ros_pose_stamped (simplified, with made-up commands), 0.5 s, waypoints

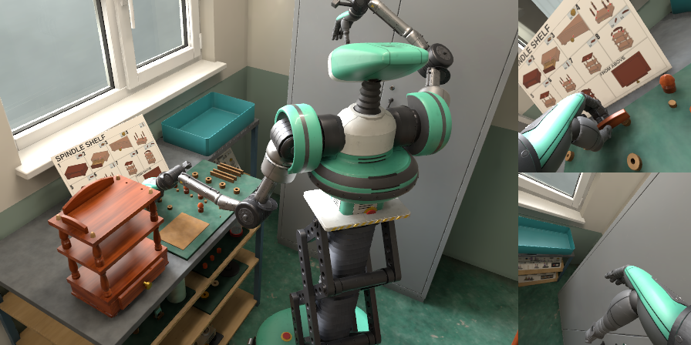R 556 -169 570, 0 0 -100, 100 0 0, 96, tips 15 -12 123, 21 106 124, 4 106 125, -13 107 122, -28 104 102. L 411 612 44, 11 11 -99, -71 -69 -15, 6, tips 17 -41 121, 22 -62 123, 4 -62 123, -10 -40 66, -22 -39 59. Base. Camera -981 619 1112, 79 -24 -57, -27 -96 3
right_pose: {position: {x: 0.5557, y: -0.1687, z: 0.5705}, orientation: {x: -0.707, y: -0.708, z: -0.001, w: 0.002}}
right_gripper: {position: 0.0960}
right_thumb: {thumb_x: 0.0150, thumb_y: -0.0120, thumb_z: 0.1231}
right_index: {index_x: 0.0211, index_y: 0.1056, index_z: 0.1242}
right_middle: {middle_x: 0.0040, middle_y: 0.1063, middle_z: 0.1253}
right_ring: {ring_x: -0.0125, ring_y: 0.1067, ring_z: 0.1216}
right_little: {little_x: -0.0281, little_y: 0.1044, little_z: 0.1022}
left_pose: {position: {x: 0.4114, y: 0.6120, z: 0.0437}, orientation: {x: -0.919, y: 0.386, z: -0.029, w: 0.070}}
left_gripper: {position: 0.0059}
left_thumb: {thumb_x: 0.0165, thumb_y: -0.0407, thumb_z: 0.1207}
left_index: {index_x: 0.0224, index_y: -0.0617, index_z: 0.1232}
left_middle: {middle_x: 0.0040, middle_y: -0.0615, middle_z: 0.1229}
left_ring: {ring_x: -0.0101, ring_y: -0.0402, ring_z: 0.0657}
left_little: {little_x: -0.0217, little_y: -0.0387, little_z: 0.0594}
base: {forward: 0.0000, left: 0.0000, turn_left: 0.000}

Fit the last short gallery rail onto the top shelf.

left_pose: {position: {x: 0.4069, y: 0.6634, z: 0.1782}, orientation: {x: -0.953, y: 0.173, z: 0.026, w: 0.249}}
left_gripper: {position: 0.0000}
left_thumb: {thumb_x: 0.0175, thumb_y: -0.0485, thumb_z: 0.1175}
left_index: {index_x: 0.0216, index_y: -0.0580, index_z: 0.1217}
left_middle: {middle_x: 0.0044, middle_y: -0.0583, middle_z: 0.1213}
left_ring: {ring_x: -0.0102, ring_y: -0.0403, ring_z: 0.0658}
left_little: {little_x: -0.0214, little_y: -0.0387, little_z: 0.0594}
base: {forward: 0.0000, left: 0.0001, turn_left: 0.000}
